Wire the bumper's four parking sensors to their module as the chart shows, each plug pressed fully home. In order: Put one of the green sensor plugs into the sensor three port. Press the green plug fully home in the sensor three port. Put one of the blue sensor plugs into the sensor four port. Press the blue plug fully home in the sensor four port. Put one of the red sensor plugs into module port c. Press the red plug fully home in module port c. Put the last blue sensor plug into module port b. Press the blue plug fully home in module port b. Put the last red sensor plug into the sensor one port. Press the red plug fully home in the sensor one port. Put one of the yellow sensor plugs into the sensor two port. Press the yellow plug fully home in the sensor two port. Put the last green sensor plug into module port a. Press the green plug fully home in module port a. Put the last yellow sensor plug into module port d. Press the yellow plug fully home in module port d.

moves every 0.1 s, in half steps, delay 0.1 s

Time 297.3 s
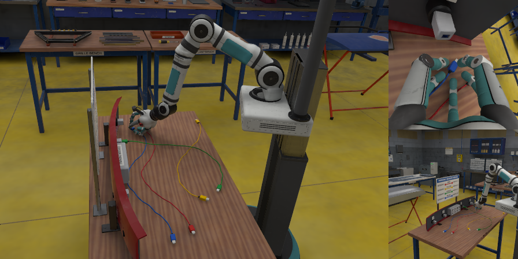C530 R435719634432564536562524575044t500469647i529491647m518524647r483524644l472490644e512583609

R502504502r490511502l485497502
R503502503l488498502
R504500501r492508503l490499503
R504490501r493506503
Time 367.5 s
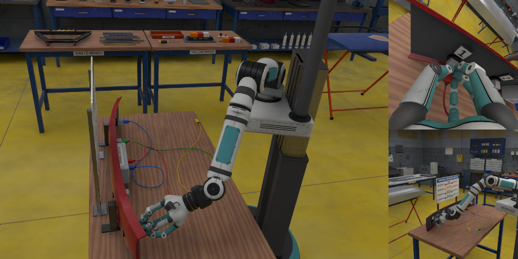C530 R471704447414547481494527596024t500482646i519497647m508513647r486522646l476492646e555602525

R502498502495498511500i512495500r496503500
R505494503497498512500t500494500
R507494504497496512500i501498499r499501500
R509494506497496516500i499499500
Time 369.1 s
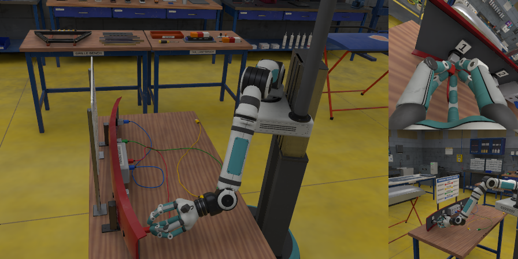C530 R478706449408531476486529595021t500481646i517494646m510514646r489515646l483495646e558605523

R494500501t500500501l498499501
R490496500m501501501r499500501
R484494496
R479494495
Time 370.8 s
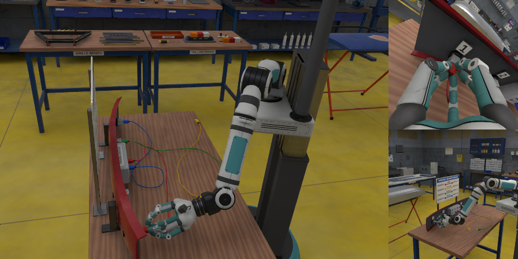C530 R477706449409533477486528595022t500481647i518494646m511516647r489515646l482494646e557606523

R502496502t500498500i501500500m501501500r497501502l496497502
R511488505498500498500t500495500i505499500m503504500r495506502l492496501
R520476504502498492500t500491500i508498500m505507500r492510501l488496500
R522464501503498488500t500490500i510497501m506509500r494511499l490498499
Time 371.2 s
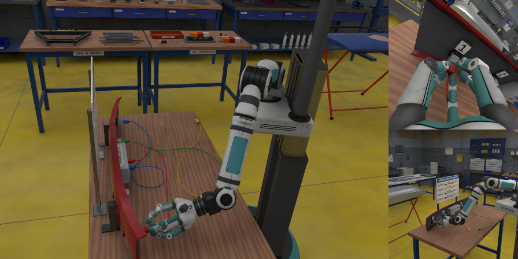C530 R477705449409533477487529595025t500479647i520494646m512517647r487516648l479491648e558604523

R521460497503500484500t500491500i509497500m506508500r496508498
R517456498504496482500i506498500l497500499
R515456505506488483500
R518460522505472487500
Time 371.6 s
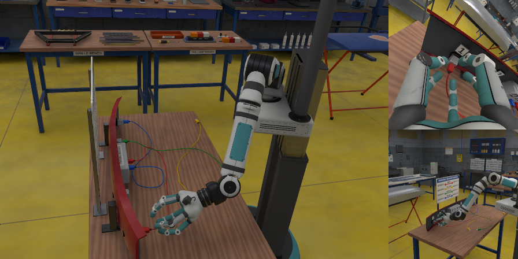C530 R482698448413544476488528595048t500468647i530491646m519526646r481526647l469489647e560593526

R525470536505458489500
R528480541504454493500
R526488539503456497500
R523494536501458496500
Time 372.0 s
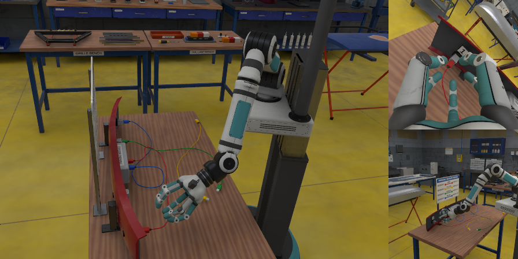C530 R487691454426551456465526590050t500467647i531490646m519527647r481526647l469489647e559577536

R519494533501458496500
R517492533502458498500
R517494533502460498500
R517494533502460498500
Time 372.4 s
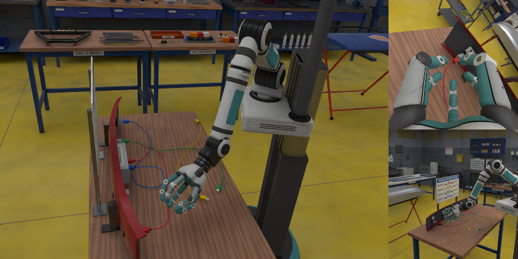C530 R492690460444553437440526575050t500467647i531490646m520527647r480526647l469489647e554569545

R516494530502458498500
R515494532502456498500
R515496532502456498500
R517496533502454498500
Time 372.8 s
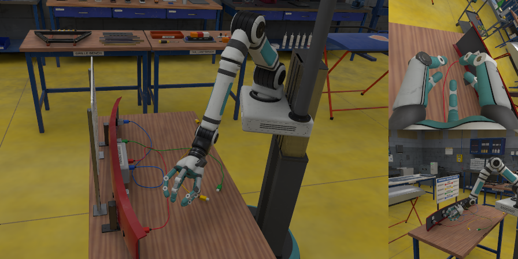C530 R496690467466555424420525555050t500467647i531490646m520527647r480526647l469489647e549565553

R517496533502452498500
R515496534502452498500
R516498536502450500500
R518500539504444501500
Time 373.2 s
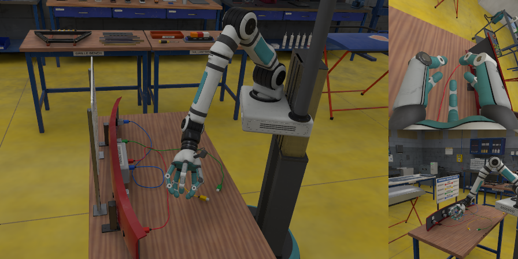C530 R500689474493557418407525526050t500467647i531490646m520527647r480526647l469489647e542565560

R517502541504442501500
R517502543504442501500
R519504543504440501500
R519506543504440501500
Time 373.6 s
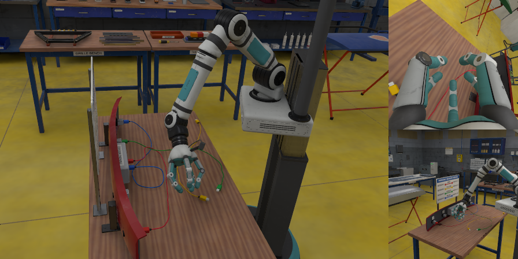C530 R505690482525560424404524487050t500467647i531490646m520527647r480526647l469489647e535568564

R519508543504442501500
R521510546503442503500
R524514550502442502500
R525518553502444502500
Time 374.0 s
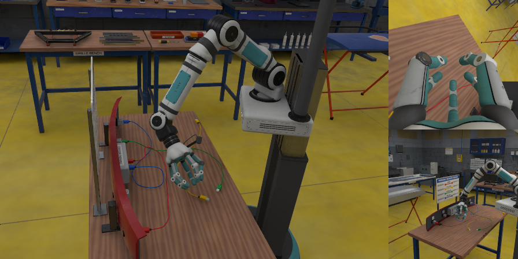C530 R509692492554562443418524449050t500467647i531490646m520527647r480526647l469489647e529574564

R528532559502448502500
R532548569502456502500
R529550562502472502500
R523544544
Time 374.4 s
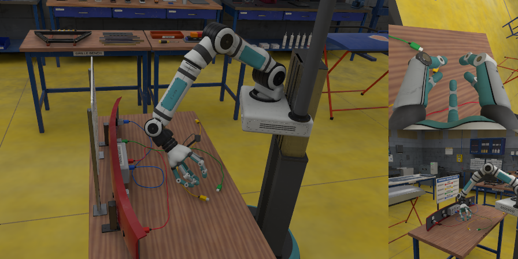C530 R515700506570564467442524422050t500467647i531490646m520527647r480526647l469489647e525580562

R515530524
R508514512
R503504505
hold
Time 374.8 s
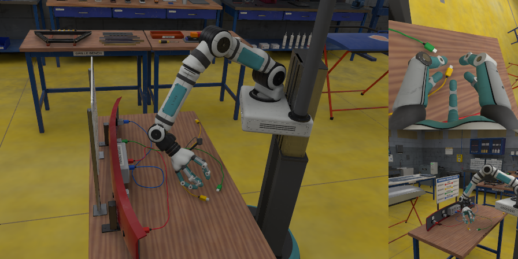C530 R518707512571564471446524420050t500467647i531490646m520527647r480526647l469489647e524583562

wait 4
R504498501
hold
hold
R507504495500498500500
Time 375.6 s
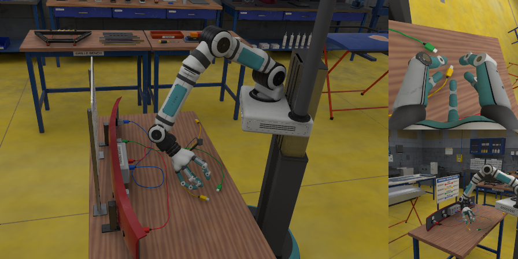C530 R518707512571564471445524420050t500467647i531490646m520527647r480526647l469489647e524583562

R513510489500496500500
R517520481500494500500
R517526477
R514532483500496500500
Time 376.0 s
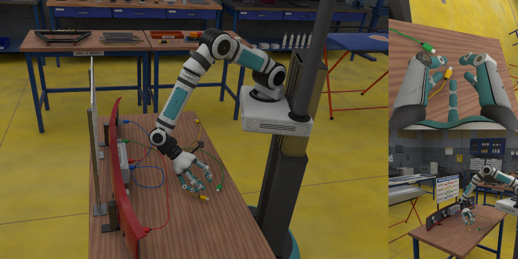C530 R520710510572564473448524418050t500467647i531490646m520527647r480526647l469489647e524585559

R510532490
R507528495
R504520499
R502514500
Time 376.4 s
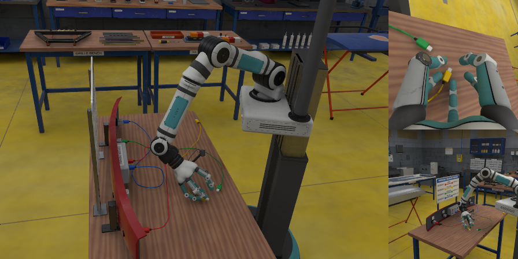C530 R522717507572564475449524417050t500467647i531490646m520527647r480526647l469489647e523591556

R502506502t500502500i499500500m499499500r501499500l502501500
R502502502t500503499i497501499m498497499r502497499l504502499
R500504502t500506498i492502497m495493497r504493497l508503497
R500504502t500509497i488504495m492490495r507490495l512504495
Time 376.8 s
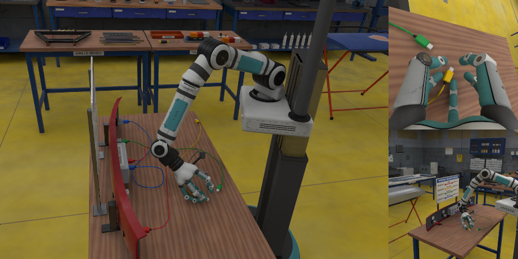C530 R522719507572564474449524417047t500469646i530490646m519526646r482525646l471490647e522593556

R499502504i489503496m493491496r506491496l511504496
R499500504t500505498m495493497l508503497
Rt500504499i495501499r502494498l506504498
hold
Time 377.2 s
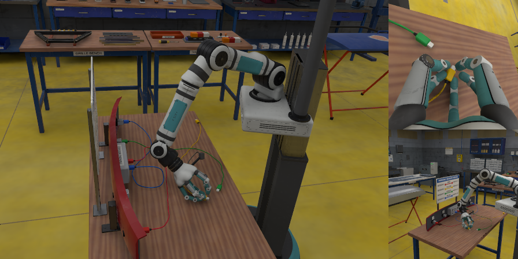C530 R522720507572564474449524417027t500477643i519494642m511516642r489519643l481491643e522594556

Rt500499501i502500502m501502502r498497501l500503500
Rt500499500i500500501m500500501r500495499l502504498
R502494502t500501500i499501500m499499500r500494498l503505498
R502488502t500504499i496501498m498496498r502492497l506505497
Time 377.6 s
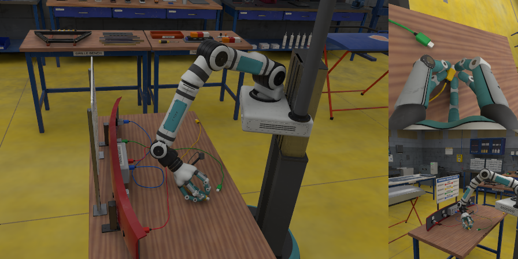C530 R522720507572564474449524417025t500478643i518494643m511515643r490519644l481491643e522594556

R502484502m498497499
R504478501t500502500i498501499l505505498
R502470500
R502462500
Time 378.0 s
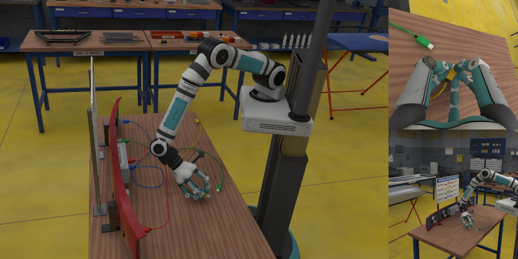C530 R522717507572564474449524417019t500482643i514495641m509512641r492518643l484490643e523591556

R502458502
R502460502
R502468502
hold
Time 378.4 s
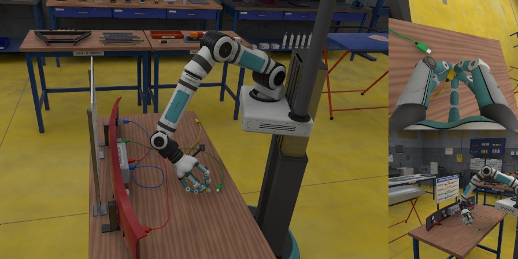C530 R522708507572564474449524417019t500482643i514496641m509512641r492518643l484490643e525584558

R502494500
hold
hold
hold
R500496502498506500500
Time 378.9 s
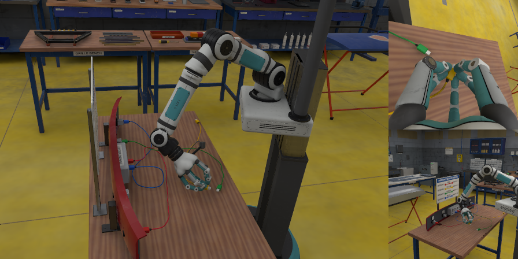C530 R522707507572564474449524417019t500482643i514496641m509512641r492518643l484490643e525584558

R495494503498514502500i499500500r500493498
R489490502500528502500
R484486500500542500500
R480486500500550500500l504506497
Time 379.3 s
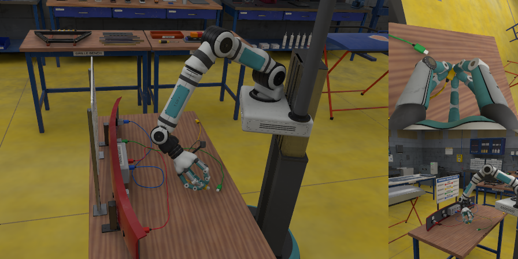C530 R520706507569564466440523423018t500482643i514496641m509512641r492518643l484490643e525582561

R482486500500554500500
R482488500500554500500
R482490500500554500500
R482490500500554500500
